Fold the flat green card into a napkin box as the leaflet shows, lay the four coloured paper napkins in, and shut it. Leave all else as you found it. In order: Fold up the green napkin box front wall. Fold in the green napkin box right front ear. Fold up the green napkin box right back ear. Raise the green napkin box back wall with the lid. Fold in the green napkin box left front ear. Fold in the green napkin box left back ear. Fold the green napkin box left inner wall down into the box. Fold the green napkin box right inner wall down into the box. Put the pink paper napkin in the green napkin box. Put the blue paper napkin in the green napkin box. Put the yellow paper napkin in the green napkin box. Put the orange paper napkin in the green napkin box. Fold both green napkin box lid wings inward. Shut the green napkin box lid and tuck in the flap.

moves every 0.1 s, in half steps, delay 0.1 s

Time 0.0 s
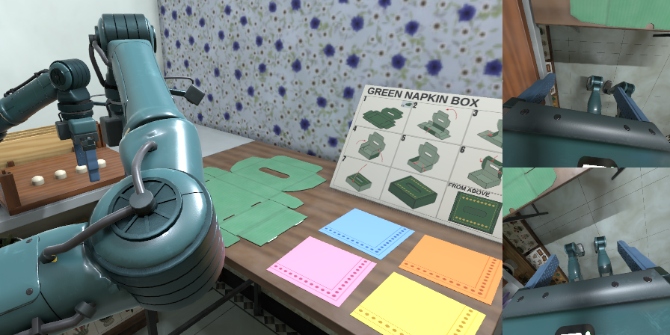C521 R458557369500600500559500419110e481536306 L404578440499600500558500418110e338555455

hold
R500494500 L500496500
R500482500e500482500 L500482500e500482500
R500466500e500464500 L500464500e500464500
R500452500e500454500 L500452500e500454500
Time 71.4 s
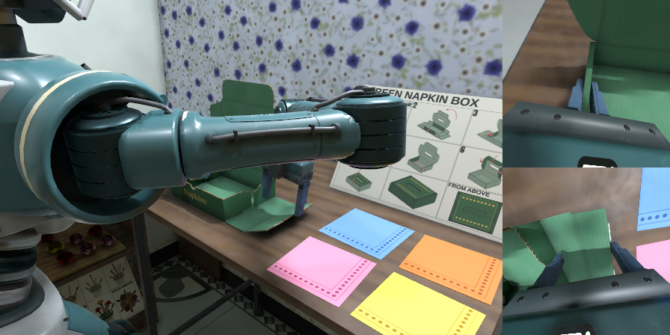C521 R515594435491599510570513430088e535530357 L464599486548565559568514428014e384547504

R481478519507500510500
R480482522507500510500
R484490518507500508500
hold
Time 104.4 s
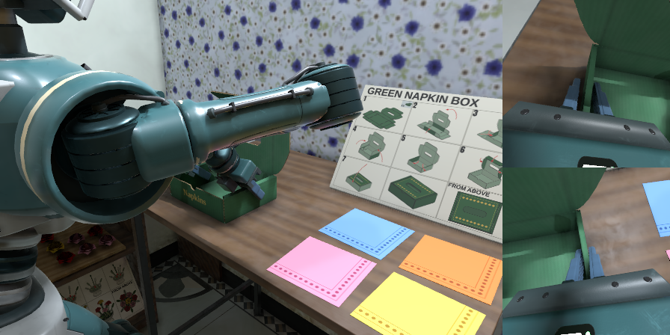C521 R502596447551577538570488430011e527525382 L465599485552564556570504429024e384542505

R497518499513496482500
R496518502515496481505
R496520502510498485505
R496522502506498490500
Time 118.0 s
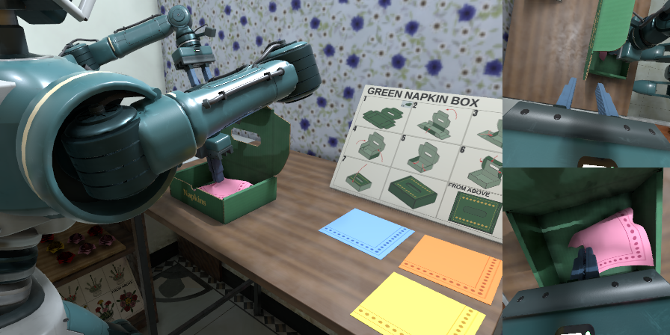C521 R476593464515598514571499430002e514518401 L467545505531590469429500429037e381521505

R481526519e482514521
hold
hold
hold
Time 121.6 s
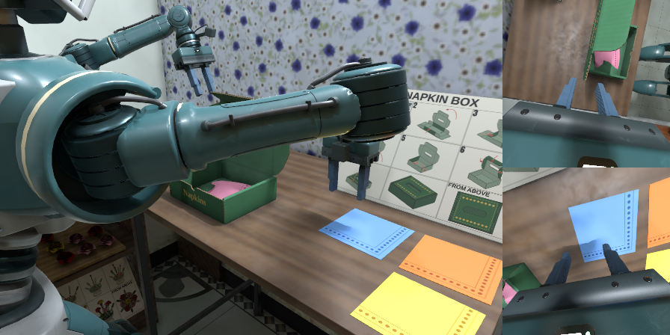C521 R550587428501600498568498427060e534521356 L466545505531590469429500429037e381521505

R498500501
hold
R500504500
R501524502
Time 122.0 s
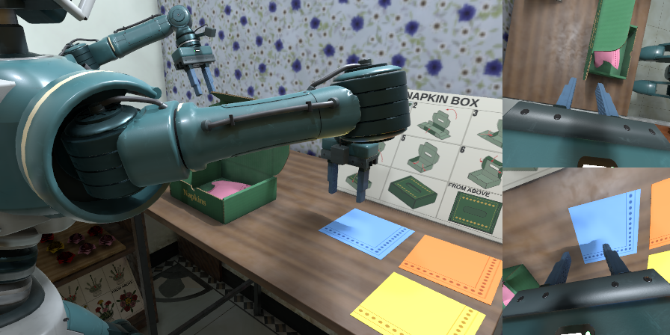C521 R550587428502600499568498427060e534522356 L466545505531590469429500429037e381521505

R502548504500502500500
R503560505
R503558505
R501550502
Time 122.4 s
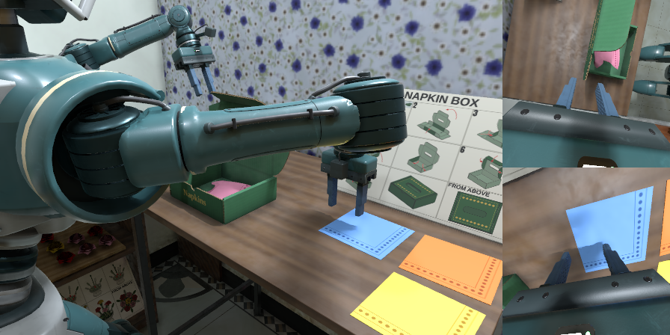C521 R551597429502600498567498426060e534526358 L467545505531590469429500429037e381521505

R500540500500500500492
R500522500
R500508500500500500483
hold
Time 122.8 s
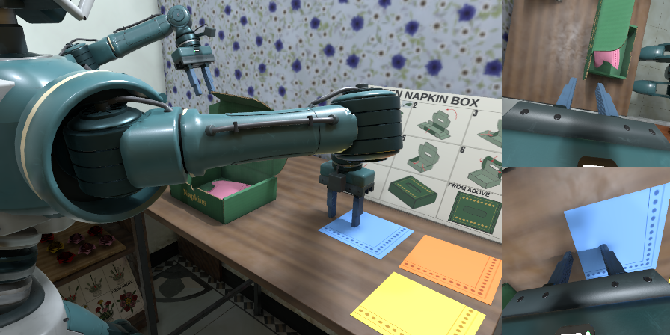C521 R550603430501600499568498426048e534530360 L466545505531590469429500429037e381521505

R504506495498502501490
hold
R501506497500502500490
hold
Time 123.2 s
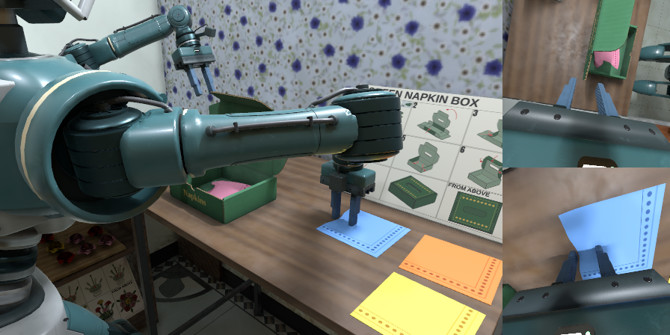C521 R551603430501600499567498426030e534530360 L466545505531590469429500429037e381521505

R499508498500500500490
hold
R497508499498500501491
hold
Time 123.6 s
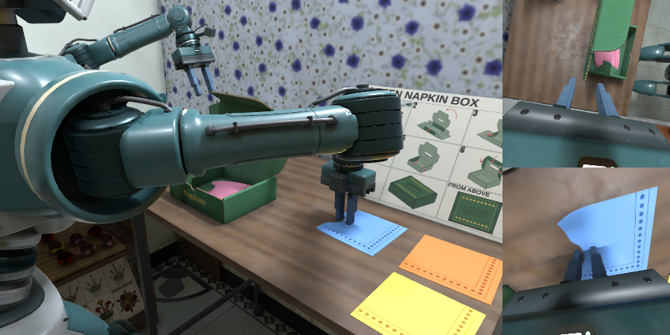C521 R551603429502600499567498426012e534530359 L466545505531590469429500429037e381521505

R498508501501502502500
R498508501501502502495
hold
hold
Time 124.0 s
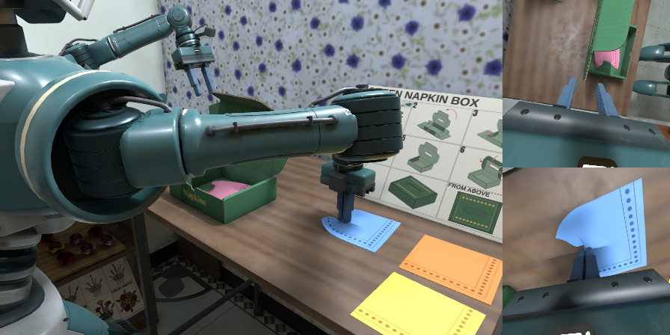C521 R551603430502600499566498425002e534530359 L466545505531590469429500429037e381521505

hold
hold
R499476498e500484500
R499442498e499468494
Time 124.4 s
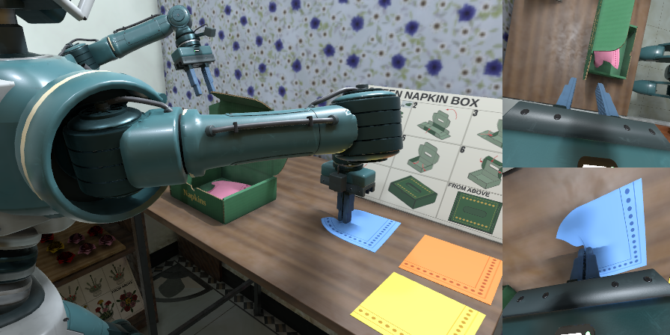C521 R551603430502600499566498425002e534530359 L466545505531590469429500429037e381521505

R500410500500502500500e497458490
R496398500e495456491
R484394504502500499500
R464402506503498496500
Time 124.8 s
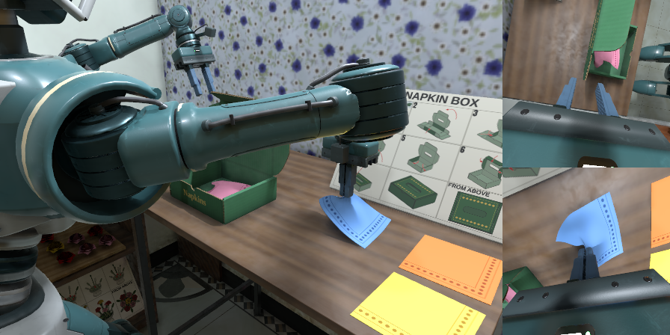C521 R550584430502600499566498425002e534522358 L467545505531590469429500429037e381521505

R438420507506496494500
R418440508508496493500
R405454510508496493500e493468490
R402462512510496493500e491468500
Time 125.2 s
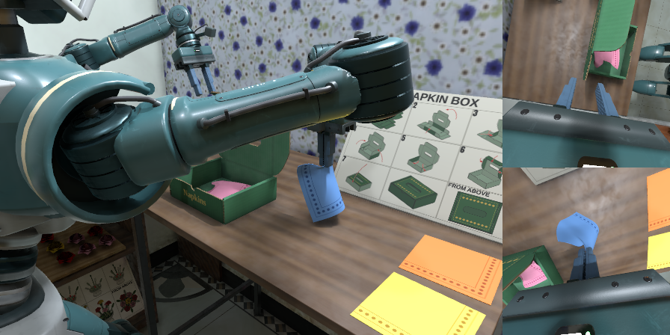C521 R536568431506600504567498426002e533514354 L466545505531590469429500429037e381521505

R399464511510494493500e491472505
R399464511510494493500e489472513
R400466518508496493500e485464526
R402472528509496495500
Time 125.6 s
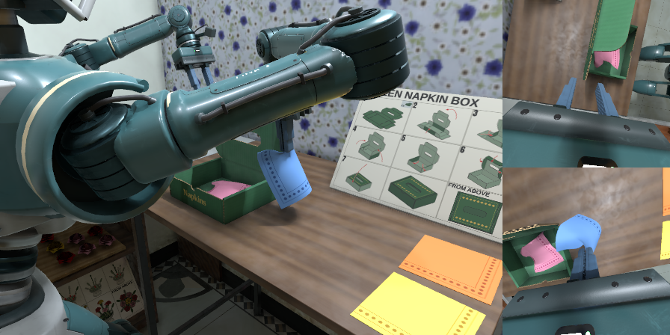C521 R514560433513599511570499429002e531508355 L467545505531590469429500429037e381521505

R409484547505496497500
R417498561504498498500
R429520566
R444538560e474502578
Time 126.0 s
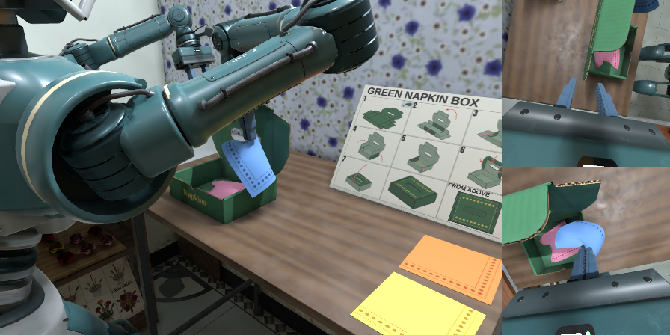C521 R495558443515598514571499430002e526502368 L466545505531590469429500429037e381521505

R463562541e483514557
R480580522
R479584520
R471576530
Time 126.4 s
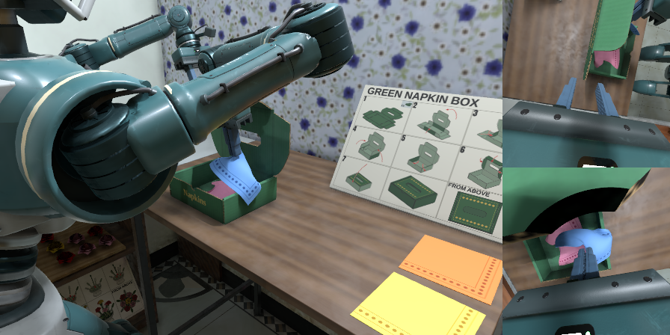C521 R488572451515598514571499430002e522505382 L466545505531590469429500429037e381521505

R462570539
R458564543
R454562545e466530559
R453562544e462530557
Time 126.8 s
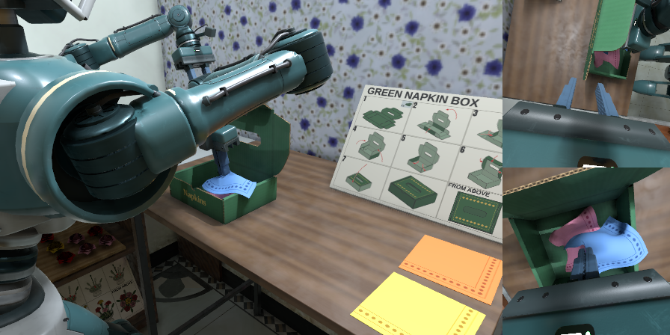C521 R480587460515598514571499429002e518513394 L467545505531590469429500429037e381521505

R457556539502498499500
R465546532
R481526519
hold
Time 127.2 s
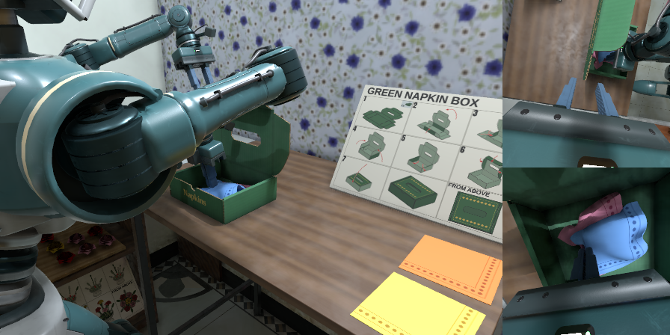C521 R471598468515598514571499430002e510520405 L466545505531590469429500429037e381521505

R500500500
hold
hold
hold
hold
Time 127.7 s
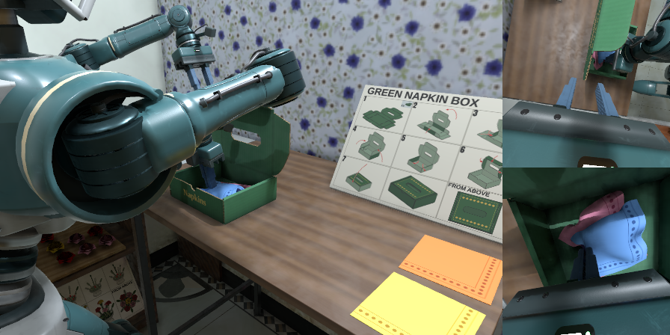C521 R471598468515598515571500430002e509521406 L467545505531590469429500429037e381521505

hold
hold
hold
hold
